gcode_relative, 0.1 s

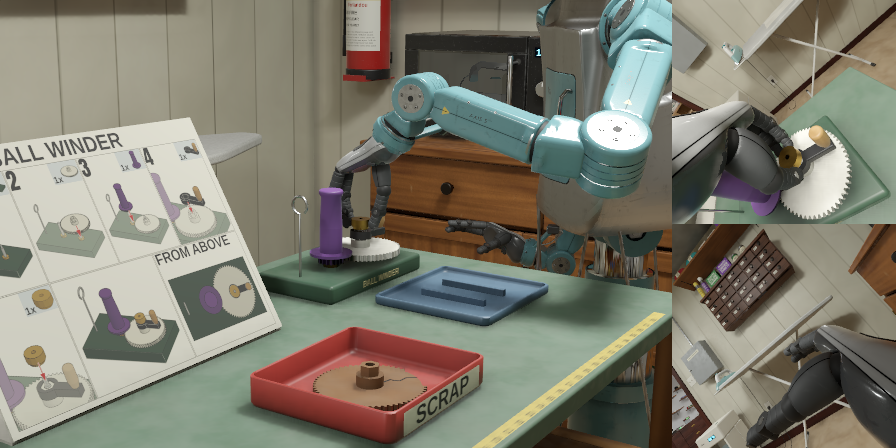R 220 -386 745, 89 46 5, 42 -86 29, 96, tips 15 -12 123, 21 106 124, 4 106 125. L 503 275 936, 0 0 -100, -84 55 0, 28, tips 15 -26 124, 22 -70 125, 4 -68 125. Base. Camera 612 1784 1270, -4 -97 -22, -100 5 0

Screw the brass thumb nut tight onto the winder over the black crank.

T2 G91 G1 X5.0 Y1.4 Z-0.1 A0.0 B0.0 C0.0 S30.2
T2 M100 (thumb) -0.1 1.5 0.0
